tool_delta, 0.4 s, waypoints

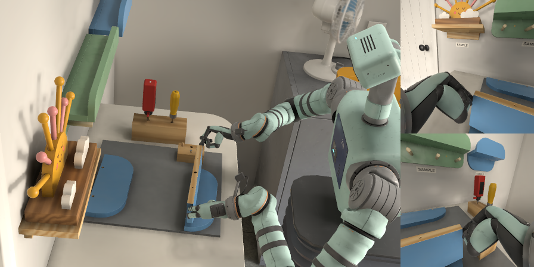R 119 1067 1446, -61 70 -37, -63 -14 77, 0, tips 18 37 67, 14 41 105, 5 37 62. L 90 1071 1156, -55 61 57, 78 12 62, 0, tips 18 -37 67, 15 -39 104, 5 -37 62. Base. Camera 1174, 6 57 82, 99 -11 0

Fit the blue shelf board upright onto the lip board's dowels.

R502497502501500500500t500500500i503488495m500500500 L502503502499501500500t500500501i503512494m500500500 B500500500
